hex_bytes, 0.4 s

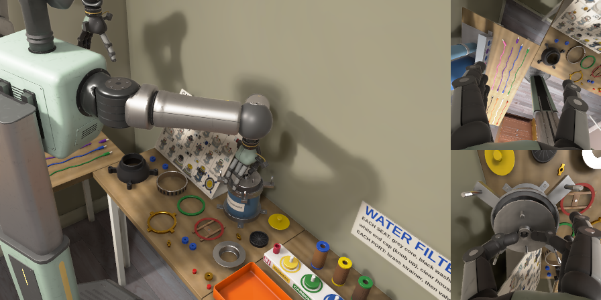R 152 1022 1203, 1 100 4, -75 3 -66, 18, tips 0 -20 129, 23 79 145, 0 15 132, -23 78 145. L -436 728 1539, 0 100 -1, 86 0 -50, 126, tips 0 76 145, 23 -74 147, 0 -74 147, -23 -74 147. Base. Camera 1201, 4 60 80, 100 -7 0

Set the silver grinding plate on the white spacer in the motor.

8037FA897800800800F97800800800800800800800800800800800800800800800800800800000800800800800800800800800800800800800800800800
